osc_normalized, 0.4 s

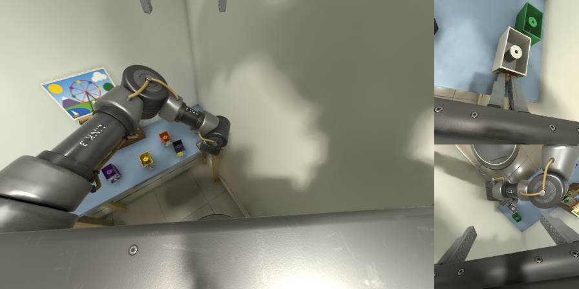R 441 30 570, 0 0 -100, 0 100 0, 110. L 554 21 35, 66 9 -74, 46 -83 31, 8. Base. Camera 121 -4 637, 55 -3 -84, -6 -100 0

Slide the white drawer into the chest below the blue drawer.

[0.000, 0.000, 0.000, 0.000, 0.000, 0.000, -1.00, -0.072, 0.347, 0.183, 0.000, 0.000, 0.000, 0.90, 0.000, 0.000, 0.000]
